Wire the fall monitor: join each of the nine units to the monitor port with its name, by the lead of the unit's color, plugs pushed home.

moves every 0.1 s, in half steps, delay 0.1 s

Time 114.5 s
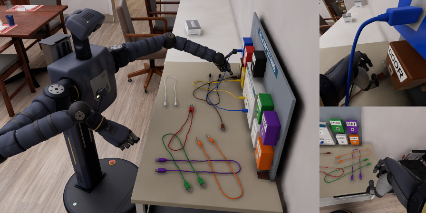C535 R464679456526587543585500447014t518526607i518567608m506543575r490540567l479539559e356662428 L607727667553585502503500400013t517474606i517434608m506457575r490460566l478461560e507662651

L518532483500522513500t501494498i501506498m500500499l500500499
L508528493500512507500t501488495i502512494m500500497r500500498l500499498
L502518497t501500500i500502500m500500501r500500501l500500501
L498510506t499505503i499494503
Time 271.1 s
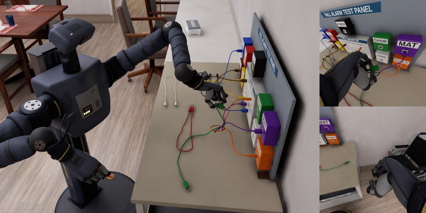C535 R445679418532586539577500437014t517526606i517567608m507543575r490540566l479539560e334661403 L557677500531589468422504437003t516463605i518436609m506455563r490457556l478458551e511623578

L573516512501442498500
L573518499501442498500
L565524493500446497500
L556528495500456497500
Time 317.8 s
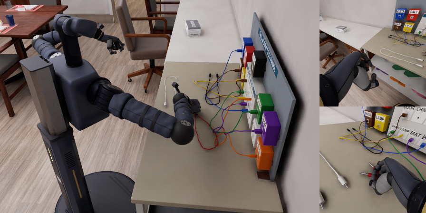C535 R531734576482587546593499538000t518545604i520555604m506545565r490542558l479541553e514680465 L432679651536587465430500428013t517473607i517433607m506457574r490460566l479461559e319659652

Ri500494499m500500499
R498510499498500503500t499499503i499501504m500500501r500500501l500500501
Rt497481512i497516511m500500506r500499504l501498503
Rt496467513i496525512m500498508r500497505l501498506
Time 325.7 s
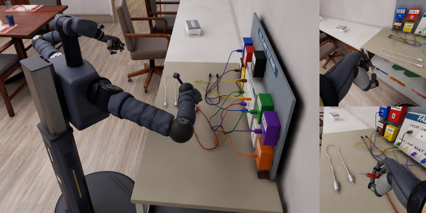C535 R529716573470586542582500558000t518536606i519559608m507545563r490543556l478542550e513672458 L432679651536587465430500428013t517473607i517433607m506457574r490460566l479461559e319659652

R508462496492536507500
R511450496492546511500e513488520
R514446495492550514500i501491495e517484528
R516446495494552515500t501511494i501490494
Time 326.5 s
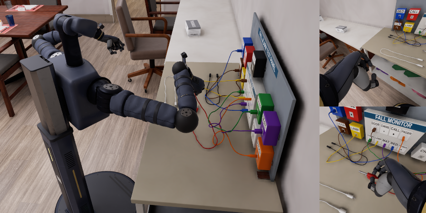C535 R537697571486586550598520493000t518537606i518558608m507545563r490543556l478542550e518668468 L432679651536587465430500428013t517473607i517433607m506457574r490460566l479461559e319659652

R546474492501552516500t501509495i502491495r499501500
R550482490501552516500t500508496i501493496
R553486489504554515500t500506497i501494497
R553492489506554515500t500505497i501495497
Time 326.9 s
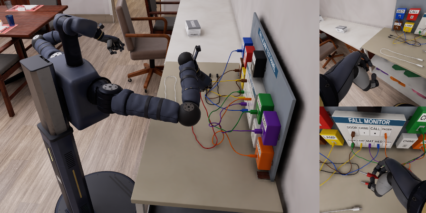C535 R548692569496584554584532456000t518537606i518559608m507545563r490543556l478542550e521667476 L432679651536587465430500428013t517473607i517433607m506457574r490460566l479461559e319659652

R553496489508552513500
R553500489509552512500
R552500491510554513500i501495498
R552502491512554511500
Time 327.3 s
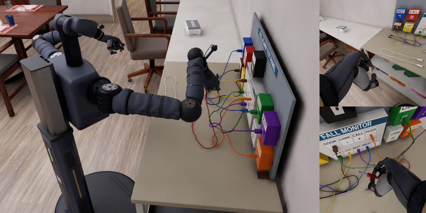C535 R560691567511581558557543430001t518536606i518559607m507545563r490543556l478542550e523667482 L432679651536587465430500428013t517473607i517433607m506457574r490460566l479461559e319659652

R553502489513552510500
R552504491514552508500
R552504491514554508500
R552508491514554505500
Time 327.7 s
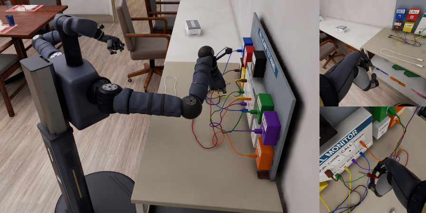C535 R572692565528576558522554419001t518536606i518559608m507545563r490543556l478542550e524667488 L432679651536587465430500428013t517473607i517433607m506457574r490460566l479461559e319659652

R550510493515552504500
R545514493514548501500t501507497i501494497
R539516494512540501500
R538522493507524500500
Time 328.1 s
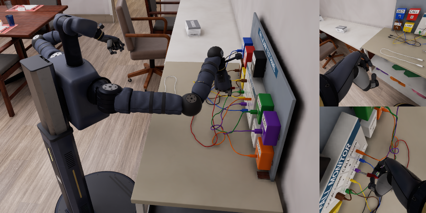C535 R583694563547572552490562422000t518536606i518559608m507545563r490543556l478542550e524668494 L432679651536587465430500428013t517473607i517433607m506457574r490460566l479461559e319659652

R534524495503510500500
R522518497501504498500
R511508498
hold
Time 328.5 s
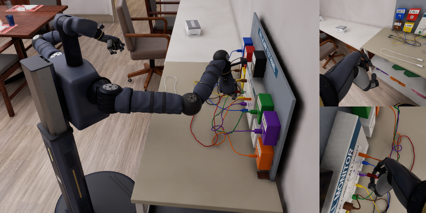C535 R589698563551570550484564425000t518536606i518559608m507545563r490543556l478542550e525669497 L432679651536587465430500428013t517473607i517433607m506457574r490460566l479461559e319659652

R501500498500500500500t500507496i501493496
hold
Rt501508496i502492496
R499500502
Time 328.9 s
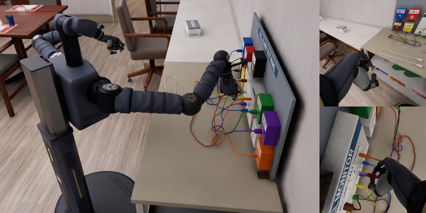C535 R590699562551570550484564425000t518536606i518559608m507545563r490543556l478542550e525669497 L432679651536587465430500428013t517473607i517433607m506457574r490460566l479461559e319659652

hold
hold
R503500500
R509502502500498503500
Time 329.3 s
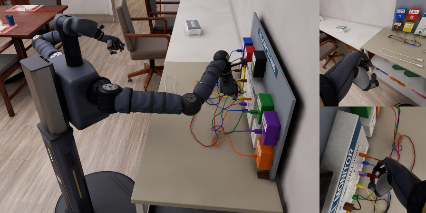C535 R590699562551570550484564425000t518536606i519559608m507545563r490543556l478542550e524669497 L432679651536587465430500428013t517473607i517433607m506457574r490460566l479461559e319659652

R515504504502496507500
R514502501
R511500498
R508498499
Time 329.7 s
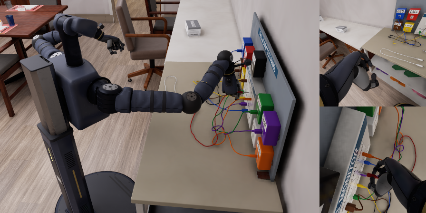C535 R592699563548571551483565426000t518536606i519559608m507545563r490543556l478542550e525669499 L432679651536587465430500428013t517473607i517433607m506457574r490460566l479461559e319659652

R508500499
R506500499
R506500499
R507498498
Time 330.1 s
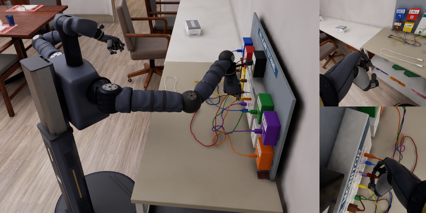C535 R594699563548571551483565426000t518536606i519559608m507545563r490543556l478542550e525669500 L432679651536587465430500428013t517473607i517433607m506457574r490460566l479461559e319659652

R507498498
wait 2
R500500500
hold
R503500500t500510495i501490495m500500501l500500501
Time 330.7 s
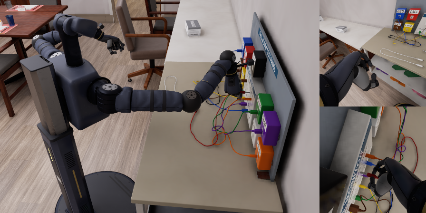C535 R595699562548571551483565426000t518536606i519559608m507545563r490543556l478542550e525668501 L432679651536587465430500428013t517473607i517433607m506457574r490460566l479461559e319659652

R520500497t502518489i503484490r500499501
R534500495t503523484i504479485
R532500494t504524482i506477483
R521500496t505527480i506475480r500501499
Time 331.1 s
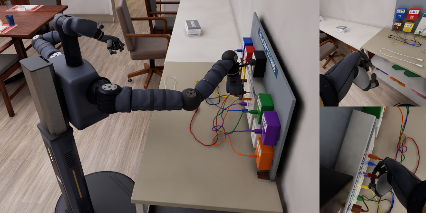C535 R598699562548571551483565426000t517537606i518559608m507545563r490542557l478542551e525667503 L432679651536587465430500428013t517473607i517433607m506457574r490460566l479461559e319659652

R514500495t506528477i507472476m500500499
R508502496t507529476
Rt506522484i506476483m500500502r500499502l501500501
R505502496t503507496i502489494m500499506r500499503l501499503
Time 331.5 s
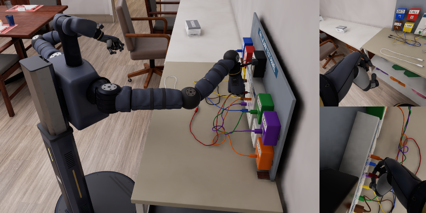C535 R599699562548571551483565426000t515539605i518560608m507545563r490543556l478542551e525667504 L432679651536587465430500428013t517473607i517433607m506457574r490460566l479461559e319659652

Rt502494501i500500499m500499510r500498508l501498504
Rt502493502i500502500m500499508r500498507l501498506
Rt503493502i500503500
R502502497t501496501m500500502r500500502l500499504
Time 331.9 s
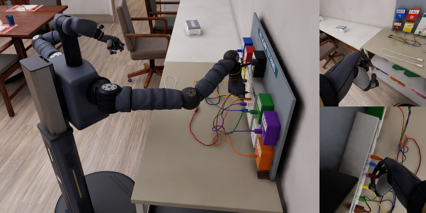C535 R599699562548571551483565426002t517535606i518561608m507543572r490541563l479540556e525667504 L432679651536587465430500428013t517473607i517433607m506457574r490460566l479461559e319659652

R491504498498500493500t500499500r500500501l500500502
R477504500498500486500i500501500r500500501
R470504503496500485500
R472502504498502486500
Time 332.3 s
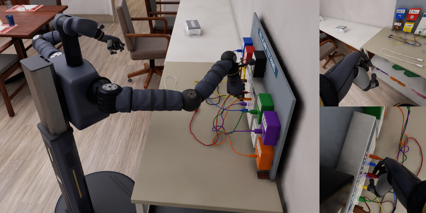C535 R598699562552569550486565425006t518531607i518562608m507543574r490540566l478539560e525668501 L433679651536587465430500428013t517473607i517433607m506457574r490460566l479461559e319659652

R482502504499502492500t500501500
R493500502500500497500
Ri500499500 L500500500
Rt500504499i500496500
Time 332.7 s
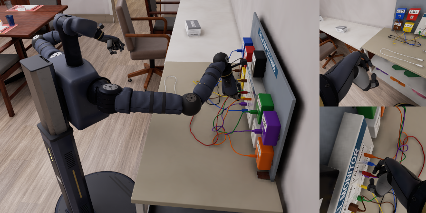C535 R594699563557566549490564424006t518532607i518563608m507543574r490540566l478539560e524670497 L432679651536587465430500428013t517473607i517433607m506457574r490460566l479461559e319659652

Ri501495500
R500498500i501495500
Rt500502500i501495500
R501500498i500495500
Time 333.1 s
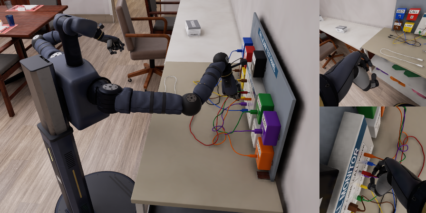C535 R594699563557566549490564424000t518535606i519558608m507543574r490540566l478539560e524670497 L432679651536587465430500428013t517473607i517433607m506457574r490460566l479461559e319659652

Rt500501501i500501500
Rt500502500
Rt500504497i501493496
Rt502517488i504480487m500500498r500500498l501500498
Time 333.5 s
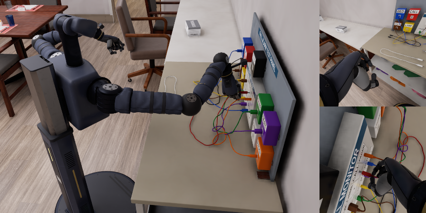C535 R594699563557566549490564424000t518537607i519558608m507543574r490540566l478539560e524670497 L432679651536587465430500428013t517473607i517433607m506457574r490460566l479461559e319659652

Rt505526478i507472477m500500497r500500497
Rt506529474i508471473m500500497l501500497
R506498499t505527479i507474478m500500497r500500497
R510498497t504523483i506476482m500500497r500500497l501500497
